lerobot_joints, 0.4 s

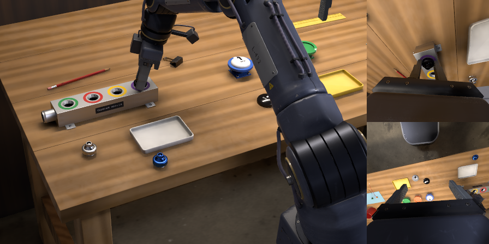R joints -35 40 13 70 -22 85 50, 441 66 290, 0 0 -100, 0 100 0, 110. L joints -7 64 -34 54 -4 57 67, 656 336 55, 8 25 -97, -95 30 0, 31. Torso joints 523. Camera -518 657 876, 74 -27 -61, -33 -94 2
{"right_j1.pos": -34.7, "right_j2.pos": 40.2, "right_j3.pos": 12.7, "right_j4.pos": 70.5, "right_j5.pos": -22.2, "right_j6.pos": 85.5, "right_j7.pos": 50.3, "right_grip.pos": 100, "left_j1.pos": -7.2, "left_j2.pos": 63.8, "left_j3.pos": -33.6, "left_j4.pos": 53.5, "left_j5.pos": -4.4, "left_j6.pos": 57.2, "left_j7.pos": 67.3, "left_grip.pos": 28, "t1.pos": 523.3}

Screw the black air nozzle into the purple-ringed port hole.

{"right_j1.pos": -34.7, "right_j2.pos": 40.2, "right_j3.pos": 12.7, "right_j4.pos": 70.4, "right_j5.pos": -22.2, "right_j6.pos": 85.5, "right_j7.pos": 50.3, "right_grip.pos": 100, "left_j1.pos": -2.1, "left_j2.pos": 56.5, "left_j3.pos": -22.9, "left_j4.pos": 62.8, "left_j5.pos": -10.1, "left_j6.pos": 45.7, "left_j7.pos": 32.4, "left_grip.pos": 21, "t1.pos": 523.2}
